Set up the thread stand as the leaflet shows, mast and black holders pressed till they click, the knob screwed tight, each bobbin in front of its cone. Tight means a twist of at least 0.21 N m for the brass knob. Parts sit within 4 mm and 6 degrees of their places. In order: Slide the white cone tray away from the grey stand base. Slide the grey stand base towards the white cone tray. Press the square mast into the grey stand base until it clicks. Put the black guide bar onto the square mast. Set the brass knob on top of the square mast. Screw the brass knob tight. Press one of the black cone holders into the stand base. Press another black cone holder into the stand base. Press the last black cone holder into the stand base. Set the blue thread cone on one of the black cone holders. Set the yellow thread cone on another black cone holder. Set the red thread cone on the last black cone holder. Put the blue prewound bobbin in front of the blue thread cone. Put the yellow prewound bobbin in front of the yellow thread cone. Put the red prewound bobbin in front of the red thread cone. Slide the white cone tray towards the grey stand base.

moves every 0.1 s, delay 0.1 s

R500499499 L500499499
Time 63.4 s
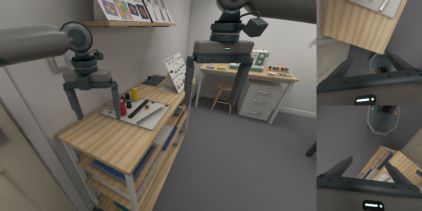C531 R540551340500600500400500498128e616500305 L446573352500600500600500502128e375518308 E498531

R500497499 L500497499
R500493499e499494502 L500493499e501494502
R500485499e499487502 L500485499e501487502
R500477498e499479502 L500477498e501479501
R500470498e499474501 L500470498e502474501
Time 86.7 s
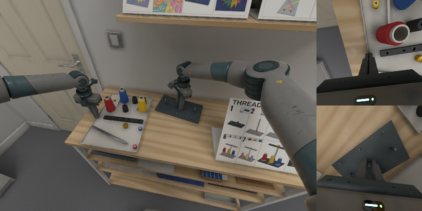C545 R534654400500600500469500595020e581557334 L408656382500600500599500483003e363558315 E506545

R501498500500552500500
hold
hold
R501499498500503500480
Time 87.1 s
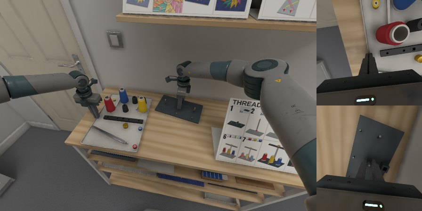C545 R534653401500600500523500597020e580556334 L408656382500600500599500483003e363558315 E506545

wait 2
R501499498500500500500
R501499497
R500499491
R499499483500499500500
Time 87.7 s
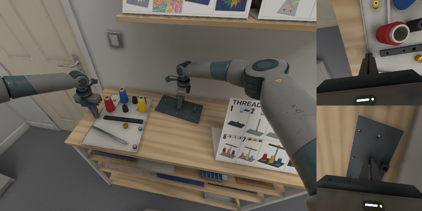C545 R534653401500600500525500597008e580556334 L408656382500600500599500483003e363558315 E506545

R496499472500498500500
R494499460500496500500
R492499454499495500500
R490499450498495500500
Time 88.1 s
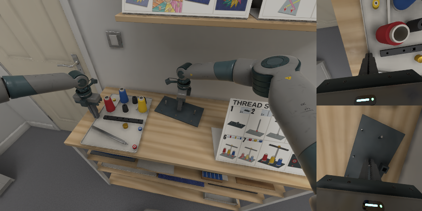C545 R533653394500600501522499597008e584553332 L408656381500600500599500483003e363558314 E506545

R490500450499495500500e514489496
R491499450499495500500e510486497
R490499448499494500500e509487497
R490499448499494500500e509491497
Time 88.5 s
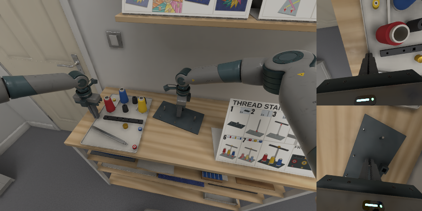C545 R531654381500600501518499598008e590549331 L408656381500600500599500483003e363558314 E506545

R490498449499494500500
R490498451500494500500
R490498452500494500500
R490498450499494500500
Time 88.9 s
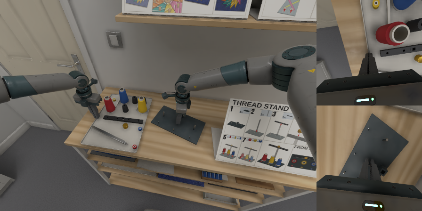C545 R529654368500600501512499599008e593545330 L408656381500600500599500483003e363558314 E506545

R490498450500495500500
R490498449500495501500
R491499448498495501500
R491497453499494501500e498496500
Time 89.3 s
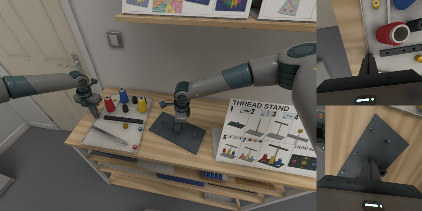C545 R526654357501600501507499600008e595543329 L408656381500600500599500483003e363558314 E506545

R493497458
R494497464499496500528 L501499497500500500521
R496498475
hold
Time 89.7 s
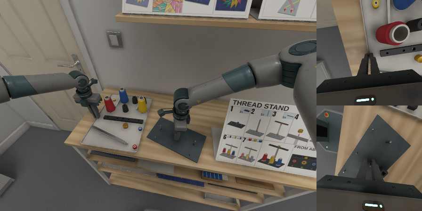C545 R524654345500600500502500600017e595542329 L408656381500600500599500483008e363558314 E506545

L501499500
R500500497
hold
hold
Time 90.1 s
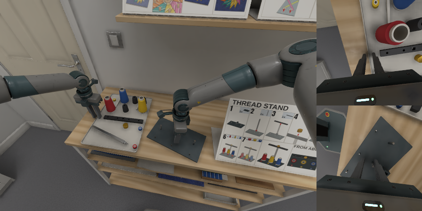C545 R524653344501600500501500600037e595541329 L408656382500600500599500483024e363558315 E506545

hold
R501487500500500501503 L504487495501496500500
R502474502 L507478492501492501500
R504456501500499502500 L513475486502485501500
R508448493499498504500e522469486 L517480481503480501503
